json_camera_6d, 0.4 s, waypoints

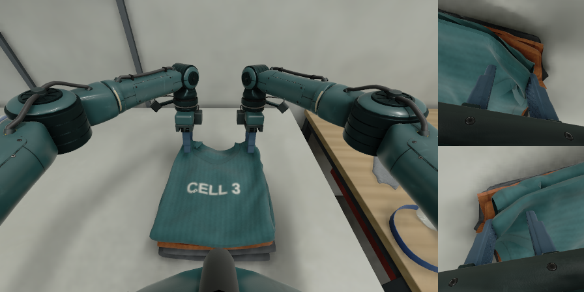R 98 -3 615, 0 87 50, 1 50 -87, 40. L -97 -4 610, -3 86 52, 0 -52 86, 40. Base. Head 0 42. Camera 1335, 0 -74 -67
{"right": {"position": [0.098, -0.003, 0.615], "rotation": [1.000, 0.000, 0.007, 0.006, 0.499, -0.867], "gripper": 0.040}, "left": {"position": [-0.097, -0.004, 0.610], "rotation": [-1.000, -0.028, -0.012, 0.004, -0.515, 0.857], "gripper": 0.040}, "base": [0.000, 0.000, 0.000], "head": [0.000, 0.731]}

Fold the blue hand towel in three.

{"right": {"position": [0.097, -0.022, 0.632], "rotation": [1.000, 0.008, 0.009, 0.002, 0.663, -0.749], "gripper": 0.043}, "left": {"position": [-0.098, -0.025, 0.629], "rotation": [-1.000, -0.028, -0.009, 0.012, -0.674, 0.738], "gripper": 0.043}, "base": [0.000, 0.000, 0.000], "head": [0.000, 0.729]}
